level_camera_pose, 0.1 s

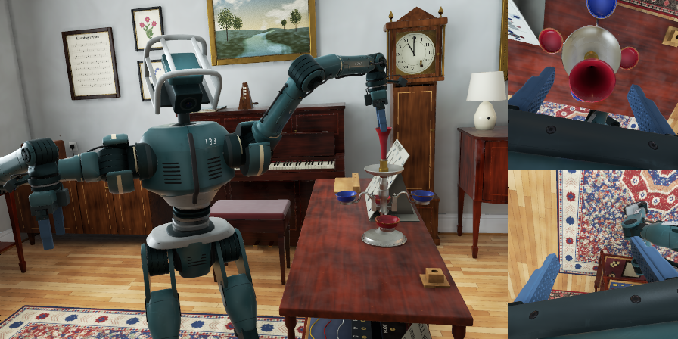R -508 346 988, 0 100 0, -16 0 99, 89. L 419 187 1444, 12 99 -2, -21 0 -98, 92. Base. Camera 592, -1 21 98, 100 6 0
R373587497500600500484500599089 L605547611512599498479500402092 B500500500

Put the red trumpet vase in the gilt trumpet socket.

L598543610512599498480500402099
